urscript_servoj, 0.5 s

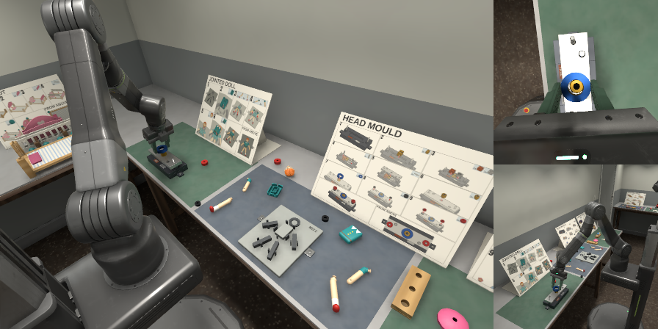R joints -57 47 88 22 30 -50, 379 449 98, 0 34 -94, 100 -1 0, 48. Torso joints 484. Base. Camera 35 -532 687, 50 62 -60, 72 -69 -11
servoj([-0.9872, 0.8205, 1.5295, 0.3836, 0.5244, -0.8808])
rq_move(145)
set_torso([0.484])
set_base([0.000, 0.000, 0.0000])

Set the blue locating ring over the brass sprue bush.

servoj([-0.9856, 0.8367, 1.5285, 0.3947, 0.5105, -0.8949])
rq_move(168)
